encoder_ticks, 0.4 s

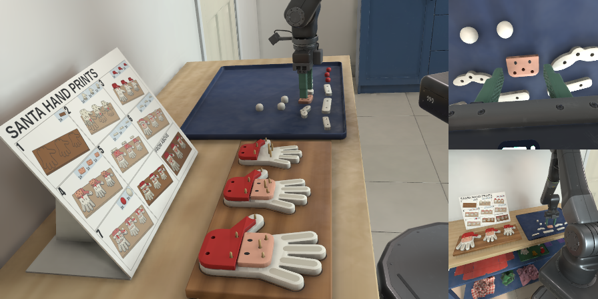R joints 34 50 97 0 33 -1, 399 -306 38, 0 0 -100, -54 -84 0, 59. Torso joints 455. Base. Camera 837 841 497, -14 -88 -46, -97 21 -10
2432,2616,3152,2045,2426,2040,59,455,0,0,2048

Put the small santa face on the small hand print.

2432,2647,3150,2045,2397,2040,59,455,0,0,2048
